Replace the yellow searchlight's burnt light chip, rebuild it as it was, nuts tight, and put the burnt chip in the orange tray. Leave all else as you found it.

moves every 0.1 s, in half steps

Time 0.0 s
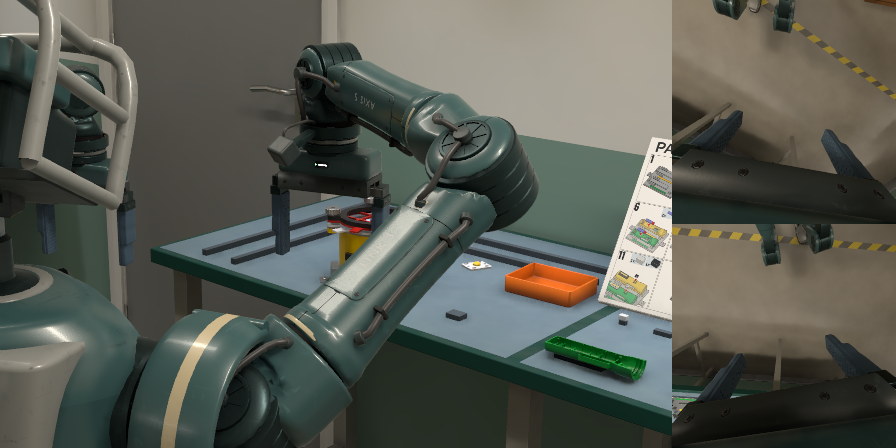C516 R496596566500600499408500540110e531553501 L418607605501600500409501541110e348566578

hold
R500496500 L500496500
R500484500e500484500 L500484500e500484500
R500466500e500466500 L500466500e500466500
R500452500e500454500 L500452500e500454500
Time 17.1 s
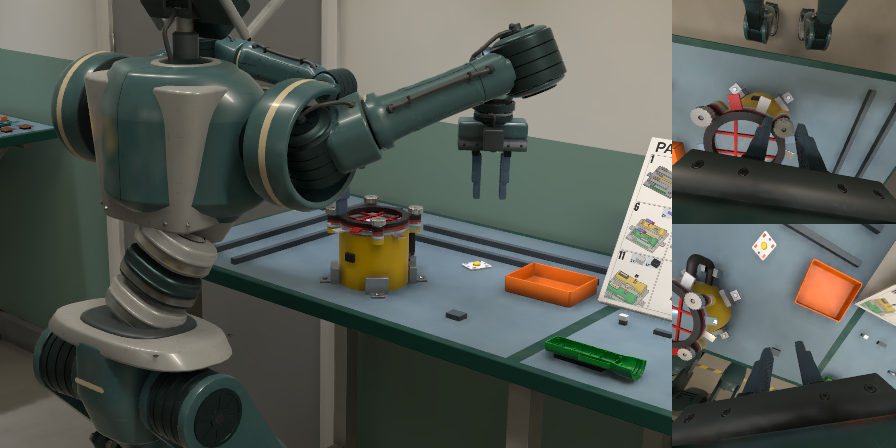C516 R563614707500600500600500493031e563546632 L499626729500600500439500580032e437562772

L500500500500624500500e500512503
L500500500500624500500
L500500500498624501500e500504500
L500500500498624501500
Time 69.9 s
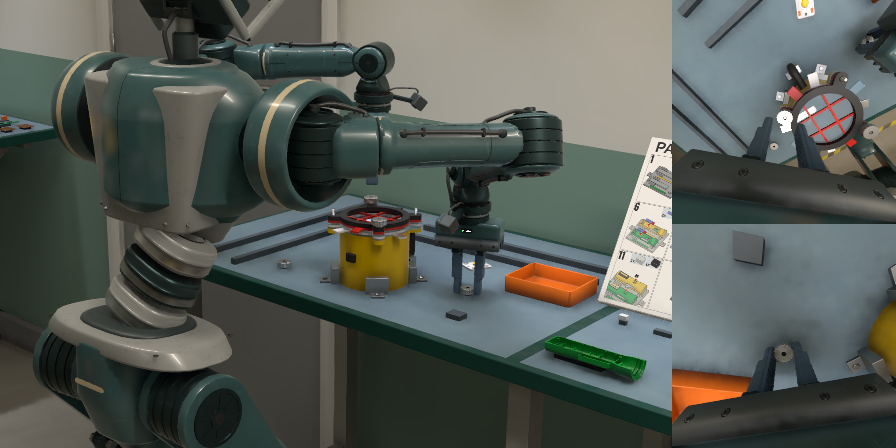C516 R556658713500600500405500532024e568577643 L516617748500600500501500400031e444568769

hold
L500500500
hold
R500500500500500500510 L500506500
R500500500500500500508 L502518499500502500500
L500528497
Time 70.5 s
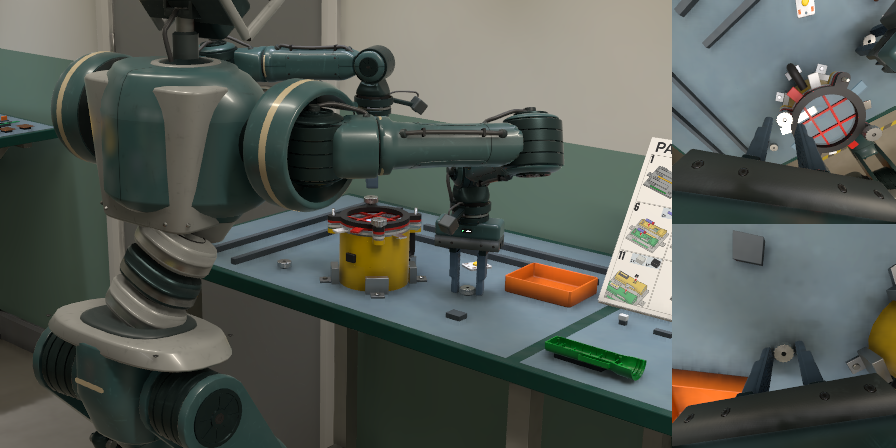C516 R556658713500600500405500532032e568577642 L516619748500600500500500400031e444569769

L500530497500502500500
L500528500500502500500
L500524500
L500518500
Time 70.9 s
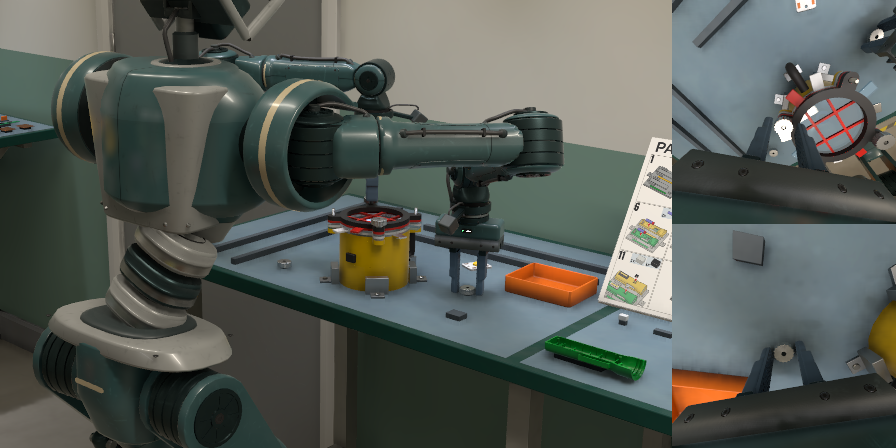C516 R555658713500600500405500532032e568577642 L516625748500600500499500400031e444572770

L500510500
hold
hold
L500500500500500500469
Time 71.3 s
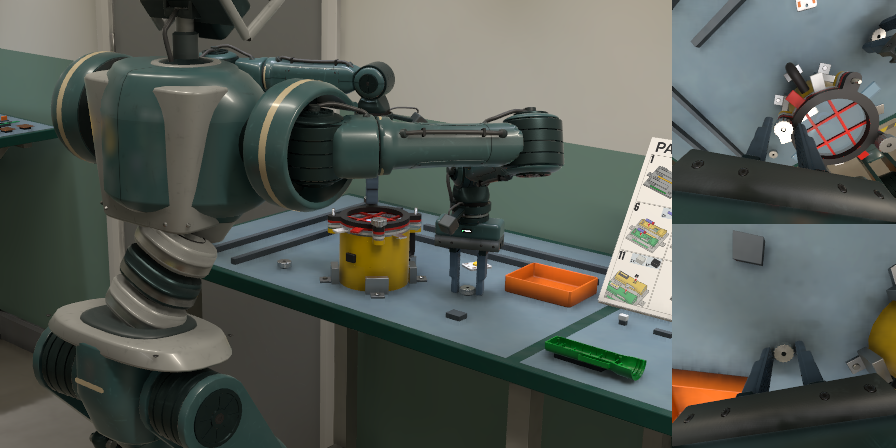C516 R556658713500600500405500532032e568577642 L516626748500600500499500400031e444572770

hold
hold
hold
L500500500500496500500
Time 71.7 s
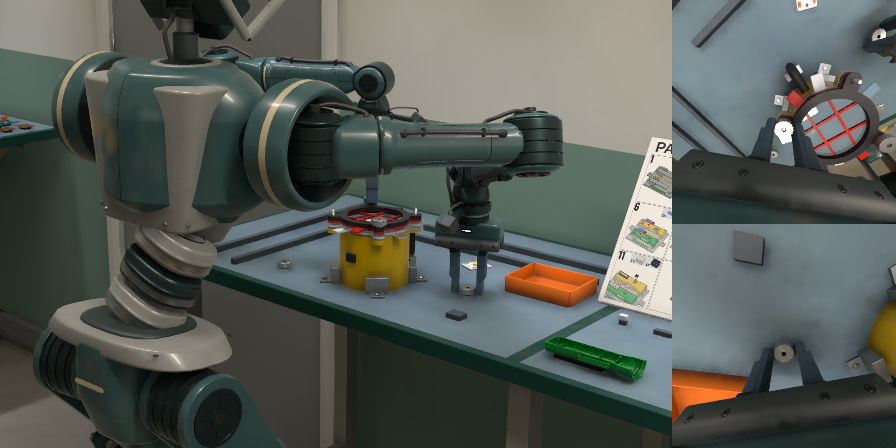C516 R556658713500600500405500532032e568577642 L516626748500600500499500400024e444572770

L500500500500462500500
L501498502499416498500e500494500
L501498502500388497500
L500498500502382499500
